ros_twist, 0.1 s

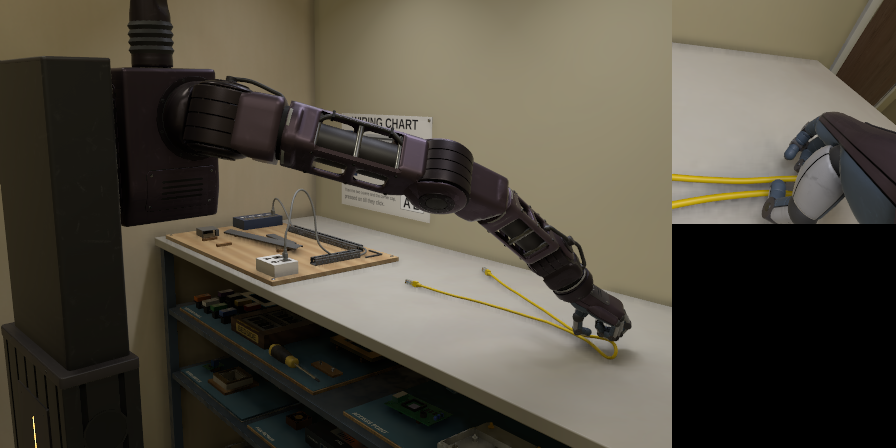R 636 -437 866, 28 20 -94, 57 -82 0, 14, tips 14 21 90, 14 58 91, 5 36 62, -8 34 55, -18 32 52. Base. Camera -422 -962 1287, 64 74 -20, 75 -66 0

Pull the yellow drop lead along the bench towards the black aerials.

twist: {linear: {x: -0.015, y: 0.015, z: 0.099}, angular: {x: 0.00, y: 0.01, z: 0.05}}
gripper: {position: 0.013}
thumb: {thumb_x: 0.000, thumb_y: 0.000, thumb_z: 0.000}
index: {index_x: 0.000, index_y: 0.000, index_z: 0.000}
middle: {middle_x: 0.000, middle_y: 0.000, middle_z: 0.000}
ring: {ring_x: 0.000, ring_y: 0.000, ring_z: 0.000}
little: {little_x: 0.000, little_y: 0.000, little_z: 0.000}
cmd_vel: {linear: {x: 0.000, y: 0.000}, angular: {z: 0.00}}
